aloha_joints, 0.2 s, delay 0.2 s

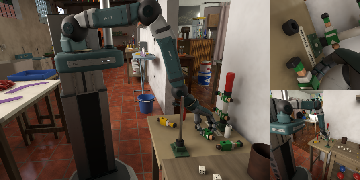R joints -56 77 87 -26 -35, 399 499 28, 38 -4 -92, 11 99 0, 33, tips 15 23 125, 21 71 125, 4 71 125. Torso joints 773. Base. Camera 856 -29 467, -88 34 -33, 37 93 -4
[-0.986, 1.340, 1.522, -0.462, -0.606, 0.35, 0.015, 0.023, 0.125, 0.021, 0.071, 0.125, 0.004, 0.071, 0.125, 0.773, 0.000, 0.000, 0.000]

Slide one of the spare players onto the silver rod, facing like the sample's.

[-0.986, 1.348, 1.517, -0.465, -0.606, 0.34, 0.015, 0.025, 0.125, 0.021, 0.069, 0.125, 0.004, 0.069, 0.125, 0.772, 0.000, 0.000, 0.000]
